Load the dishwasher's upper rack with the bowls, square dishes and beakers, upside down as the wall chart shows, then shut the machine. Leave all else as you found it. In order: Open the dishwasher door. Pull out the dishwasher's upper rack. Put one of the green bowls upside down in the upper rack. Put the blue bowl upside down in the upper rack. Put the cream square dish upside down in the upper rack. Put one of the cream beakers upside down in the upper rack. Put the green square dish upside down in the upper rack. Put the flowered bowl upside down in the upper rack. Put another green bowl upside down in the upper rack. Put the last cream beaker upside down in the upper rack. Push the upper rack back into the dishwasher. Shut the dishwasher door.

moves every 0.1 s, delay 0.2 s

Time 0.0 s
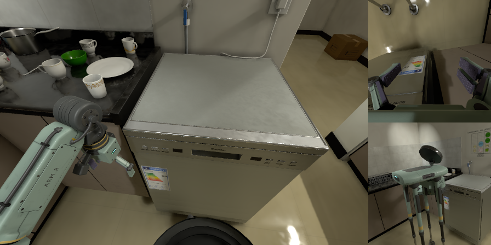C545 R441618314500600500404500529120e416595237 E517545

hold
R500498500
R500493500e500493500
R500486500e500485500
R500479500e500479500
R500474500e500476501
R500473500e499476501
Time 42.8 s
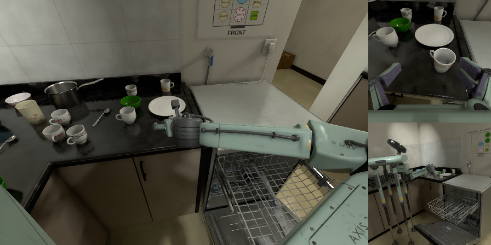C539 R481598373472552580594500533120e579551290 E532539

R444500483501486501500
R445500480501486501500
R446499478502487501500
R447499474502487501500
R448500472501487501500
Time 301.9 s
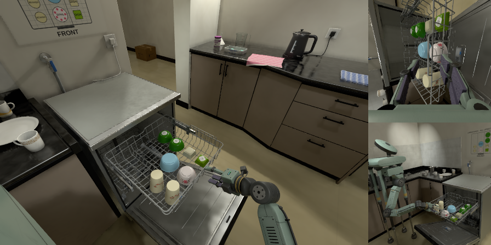C539 R528657353444554563543584466050e563649228 E532539

R488511513500501500460
R492507508500500500460
R496503504500500500460
R499501501500500500463
hold
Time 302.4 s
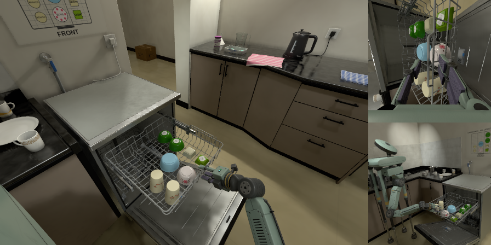C539 R522663360444554563543584466032e561651234 E532539

hold
R499501501
R497502503
R490502508
R482502515
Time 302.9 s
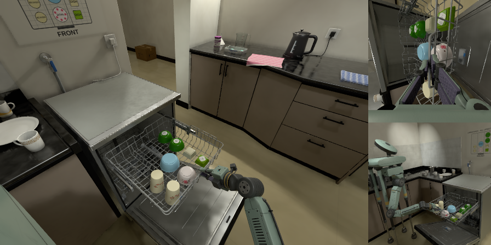C539 R522662360444554563542584466005e561651234 E532539

R473502522
R465502528
R459502533
R456502535
R457502535
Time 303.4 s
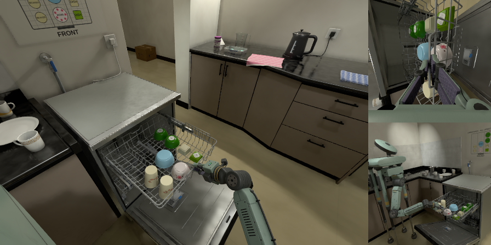C539 R509662370444554563542584465005e559653249 E532539

R456502535
R456502535
R455502535
R456502535
R456502535
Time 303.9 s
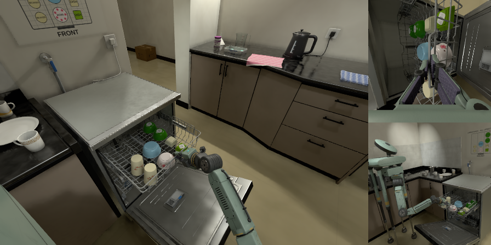C539 R487662389444554562542584465005e553652272 E532539

R456502535
R456502534
R457502534
R456502534
R455502534
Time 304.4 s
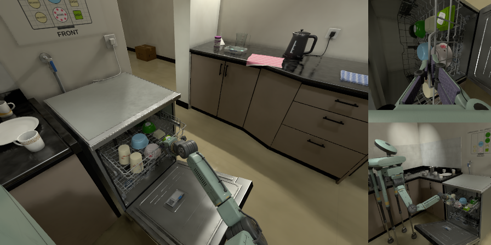C539 R462662409444554562542584465005e543644295 E532539

R457502533
R460502531
R464502527
R471502521
R479502515
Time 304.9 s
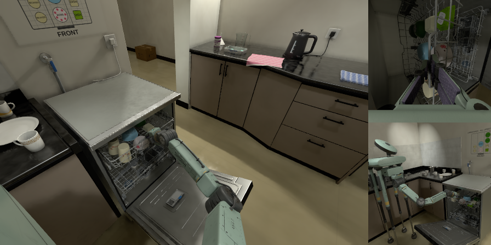C539 R440662426444554562542584465005e526632314 E532539

R485502510
R490502506
hold
hold
hold
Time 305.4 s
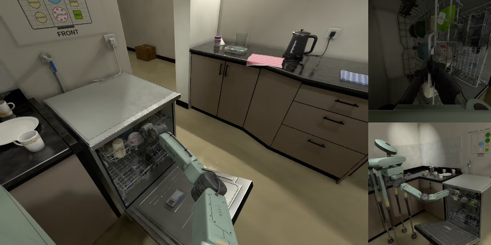C539 R434662431444554563542584466005e519628318 E532539

R498501499500500499539
hold
hold
R501500500501500500500
hold
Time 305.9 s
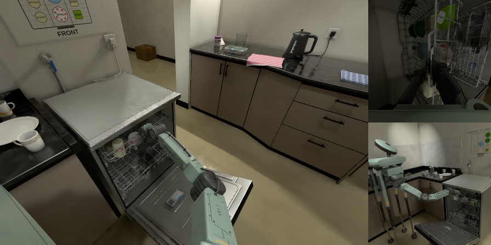C539 R433663431444554563543584466018e519628318 E532539

hold
R500500501
hold
hold
hold
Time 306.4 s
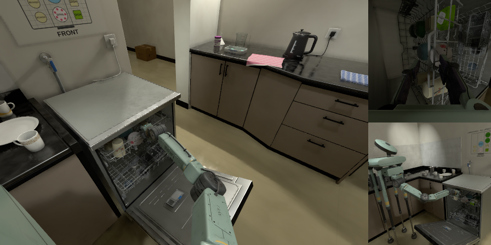C539 R433663431444554563543584466045e519628318 E532539

R500499499
R501499498
R504496495
R509492491
R515489484
R521488477499500500500
R526492471497501501460
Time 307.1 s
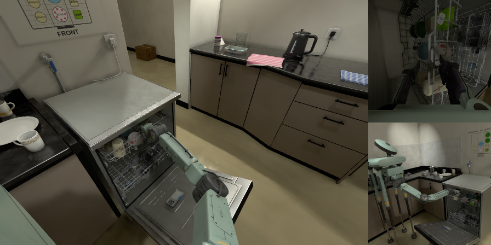C539 R436660428444554563543584466045e524631315 E532539

R532499466496501501460
R536508462494502501460e531522467
R539515460493502501461
R542520456492503501500
R542521456492503502500
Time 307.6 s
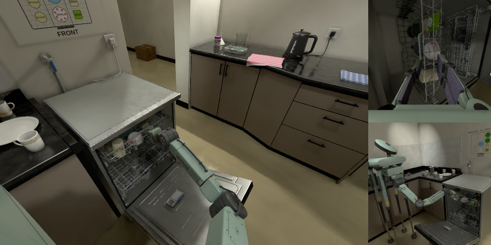C539 R452659411445557561540582460026e540642299 E532539

R541521457492502502500
R541521457492502501500
R541520457492502501500
R542521456492503501500e504517450
R543522456491503501500e502514450
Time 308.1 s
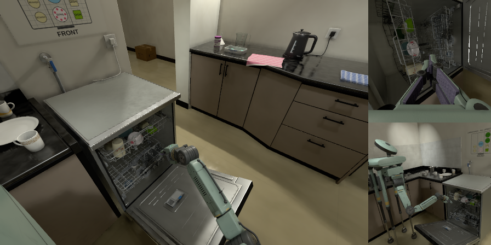C539 R477671386447563556535577446000e546656272 E532539

R543522457491503501500e501510452
R543522461492502501500
R547523465493503501500
R549524470494503501500
R553526473494503501500
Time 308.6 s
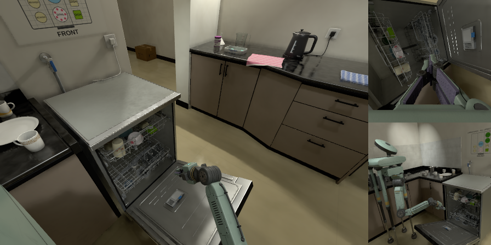C539 R500681365449569551529570435000e547660247 E532539

R553526475495503501500e513492471
R554526477495504501500e510492474
R555527477495505501500e509492476
R554526477496504501500e509492480
R553525478496504501500
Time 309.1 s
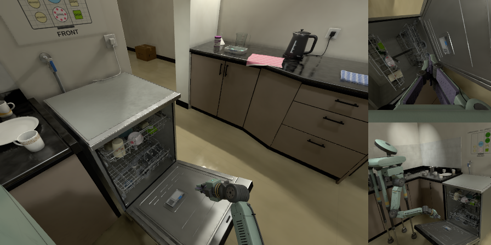C539 R525693353451571550523566428000e553656231 E532539

R556525477496505501500
R554525477496505501500
R554525478496504501500
R554525478496504501500
R551525479496504501500
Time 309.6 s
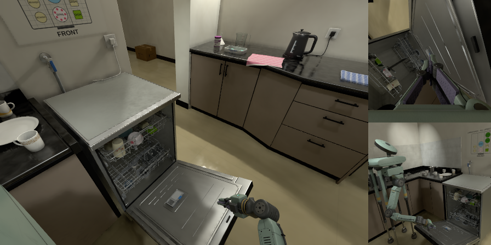C539 R553706341453573549515561423000e557652225 E532539

R546528480497504500500
R539532482497504500500
R528536486
R519540489
R513542492
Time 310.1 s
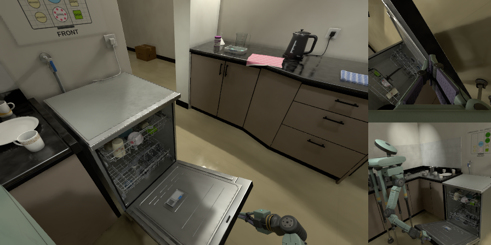C539 R577721331455575548509557418000e561651227 E532539

R510539493
R507532494
R504521496
R503512498
R502505499
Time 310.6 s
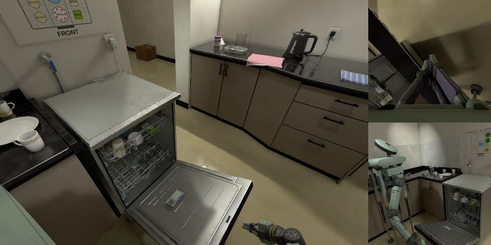C539 R583742326455575548509557418000e560652236 E532539

hold
hold
hold
hold
hold
R501500501
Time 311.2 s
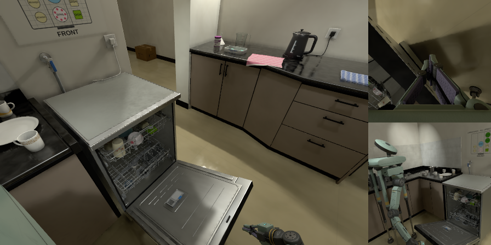C539 R584743326455576548509557418000e560653237 E532539

hold
R501500500
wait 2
R496501503
R492502506e500500502
R486505511e498501504
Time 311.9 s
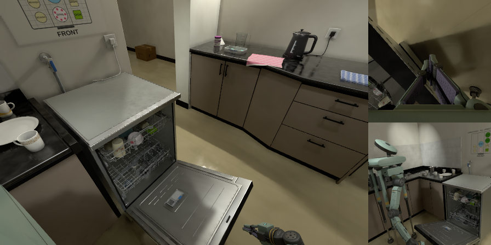C539 R584743327455576548509557418000e560653237 E532539

R482505515e495504505
R477498518500501501500e492506500
R476487518501502501500e492505493
R477471517502503501500
R477458517502504502500
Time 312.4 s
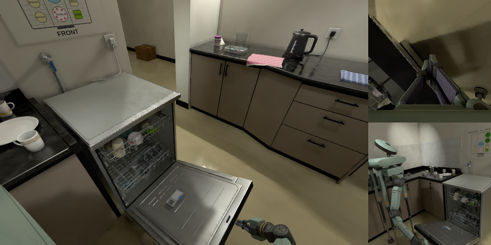C539 R574742334455575549507557418000e558654237 E532539

R473449521503504503500
R472447521503504503500
R471445521503504503500e496500488
R469446522503504503500e498500492
R469448523503504503500
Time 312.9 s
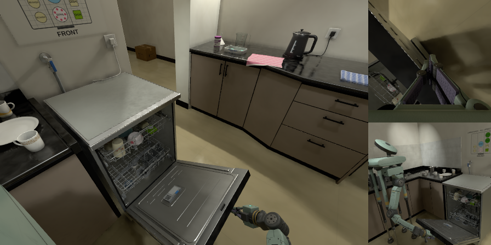C539 R562717344457572555499561421000e554655228 E532539

R469450525504504503500
R471451528504504503500
R472451531504505503500
R472453533504505503500
R469454534504505503500
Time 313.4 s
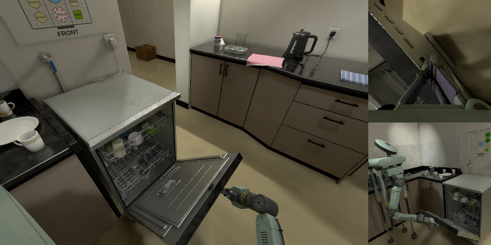C539 R547691357459567562490565424000e553656230 E532539

R466457533504505502500
R463459532504505502500
R462463531504505502500
R460464531504505502500
R457466532504505503500
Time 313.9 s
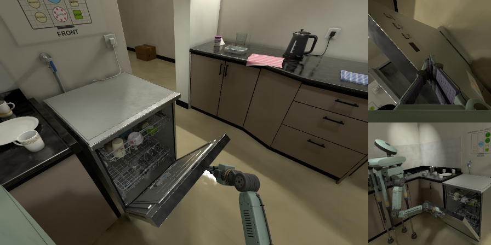C539 R530669374463562570481568430000e552658245 E532539

R455468533505505503500
R455471534505505502500
R455474534504505502500
R453475536504505502500
R454478535504505501500
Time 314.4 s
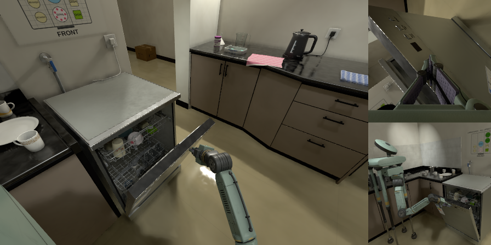C539 R507653391468556577473572436000e550656265 E532539

R452480536505505501500
R452483536505505502500
R453486535505505502500
R455488534504505501500
R459491531504504501500
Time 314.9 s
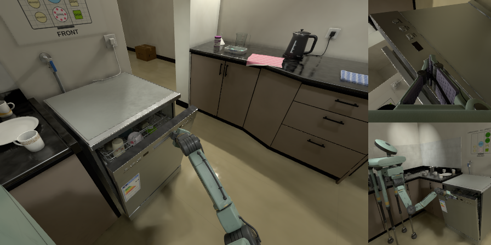C539 R482643410474549583465575444000e543649289 E532539

R466493527503503501500
R475495521502502500500
R483496516502502500500
R489497512
R492496510501501500500
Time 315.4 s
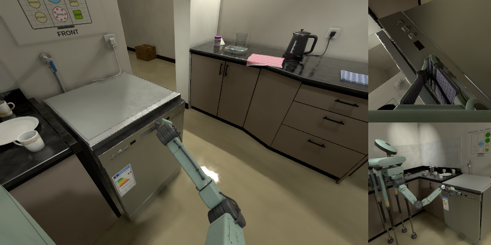C539 R466639423478545586461577449000e533642303 E532539

R494496510
R492495512
R492495512502501500500
R491495512
R492495511
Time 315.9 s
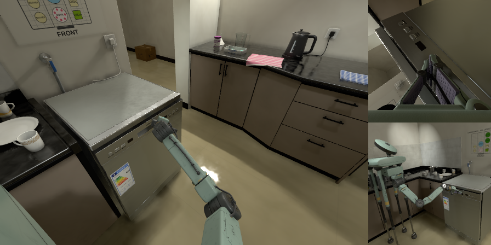C539 R463638426479545587461577450000e530639307 E532539

R497498507
hold
hold
R504500498501500500540e505500498
R510500494501500500540
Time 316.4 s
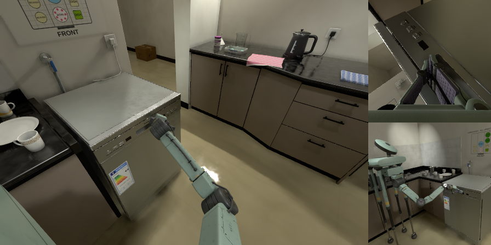C539 R461636428479544587461578451000e528637309 E532539

R518499485500499499540
R523496476499498496540
R529490467498495492540
R531486460497492488540
R533482455496490485540
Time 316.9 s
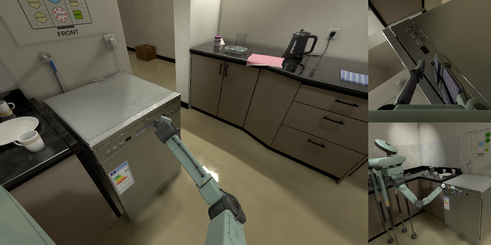C539 R471634419479546586467580450031e537641302 E532539

R530481454496489484540e537491486
R525483461496490486540
R520487470496492489540
R512492481497495493540
R506497491499498496540
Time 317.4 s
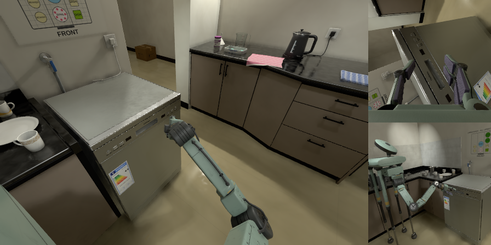C539 R485625397477556579497581442080e553638294 E532539

R502499497499499498536
hold
hold
hold
hold
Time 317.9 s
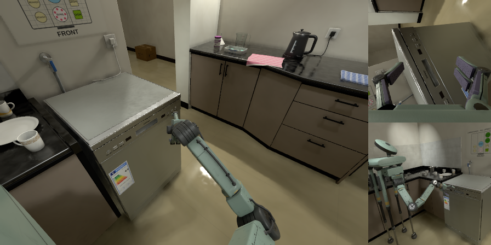C539 R486624396477558578500581441119e555637294 E532539

hold
hold
hold
hold
hold
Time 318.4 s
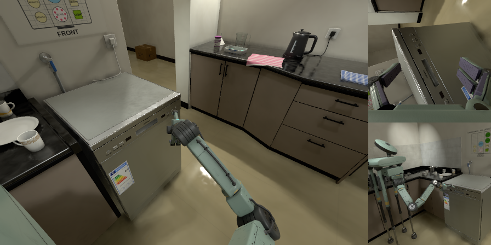C539 R486624396477558578500580441120e555637294 E532539

hold
hold
hold
hold
hold
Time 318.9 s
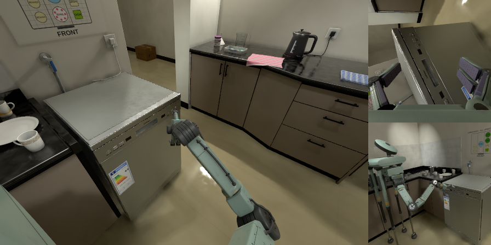C539 R486624396477558578500580441120e555637294 E532539

done
